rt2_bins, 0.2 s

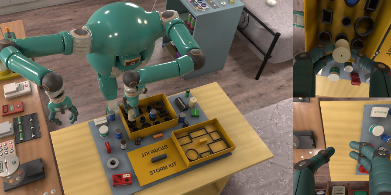R 427 -393 911, 2 1 -100, -5 100 0, 29, tips 0 -24 146, 12 23 146, -12 23 146. L 419 -93 817, 0 0 -100, 98 18 0, 28, tips 0 23 145, 12 -22 146, -12 -22 147. Base. Camera 1184 -361 1893, -59 26 -76, 37 93 3

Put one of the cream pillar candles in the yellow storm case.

0 128 128 128 128 128 128 194 128 128 128 128 128 128 128 128 128 128 128 119 127 128 127 228 128 128 128 128 128 128 128 128 128 128 128 128
